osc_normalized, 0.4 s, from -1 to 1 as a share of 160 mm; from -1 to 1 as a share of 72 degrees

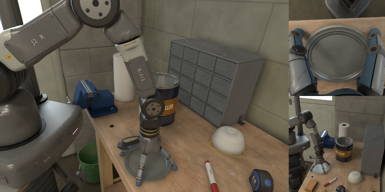R 347 150 882, 0 0 -100, 4 100 0, 126, tips 0 -90 111, 90 0 113, 0 91 112, -91 0 112. Camera 436 -286 1363, -22 86 -46, 96 26 4

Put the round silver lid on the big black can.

[0.000, -0.001, -0.037, 0.000, 0.000, 0.000, -1.00, 0.000, -0.010, -0.005, -0.008, 0.000, -0.002, 0.000, 0.001, -0.001, 0.000, 0.000, -0.002]
